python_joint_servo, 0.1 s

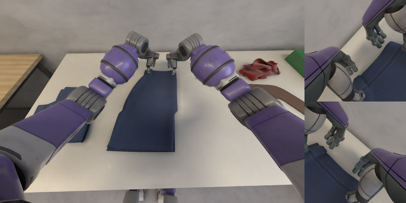R joints 81 17 -52 71 35 -67 25, 657 -62 56, -2 0 -100, 97 26 -2, 47, tips 15 16 124, 21 78 125, 4 78 125, -13 79 122. L joints 74 10 -35 71 24 -72 15, 657 58 57, -2 0 -100, -96 26 2, 48, tips 15 -15 124, 21 -78 125, 4 -78 125, -12 -79 122. Torso joints 422. Base. Head 5 58. Camera 158 6 489, 53 5 -85, 9 -100 0
right.servo_j([1.416, 0.305, -0.900, 1.245, 0.604, -1.168, 0.442])
right.gripper.move(0.047)
right.move_thumb(0.015, 0.016, 0.124)
right.move_index(0.021, 0.078, 0.125)
right.move_middle(0.004, 0.078, 0.125)
right.move_ring(-0.013, 0.079, 0.122)
left.servo_j([1.297, 0.171, -0.617, 1.242, 0.413, -1.258, 0.267])
left.gripper.move(0.048)
left.move_thumb(0.015, -0.015, 0.124)
left.move_index(0.021, -0.078, 0.125)
left.move_middle(0.004, -0.078, 0.125)
left.move_ring(-0.012, -0.079, 0.122)
torso.move(0.422)
base.move(0.000, 0.000, 0.000)
head.move(0.088, 1.012)

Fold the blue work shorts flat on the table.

right.servo_j([1.431, 0.271, -0.906, 1.157, 0.611, -1.140, 0.408])
right.gripper.move(0.048)
right.move_thumb(0.015, 0.015, 0.124)
right.move_middle(0.004, 0.079, 0.125)
left.servo_j([1.320, 0.147, -0.620, 1.152, 0.420, -1.223, 0.242])
left.move_index(0.021, -0.079, 0.125)
